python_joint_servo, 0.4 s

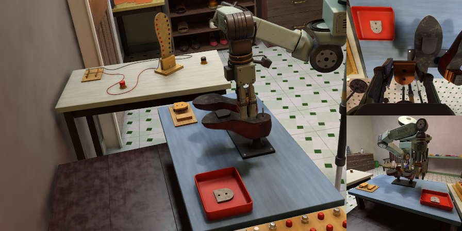R joints 5 114 -74 101 -62 100 -97, 507 352 204, -1 -1 -100, 33 -94 1, 54. Torso joints 517. Base. Camera 474 1364 757, 21 -85 -48, -98 -16 -13
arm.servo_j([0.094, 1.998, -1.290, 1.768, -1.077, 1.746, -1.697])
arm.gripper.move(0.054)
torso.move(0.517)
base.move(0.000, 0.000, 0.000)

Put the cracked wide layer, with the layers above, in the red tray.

arm.servo_j([-0.121, 1.936, -1.449, 1.524, -1.205, 1.702, -1.785])
arm.gripper.move(0.044)
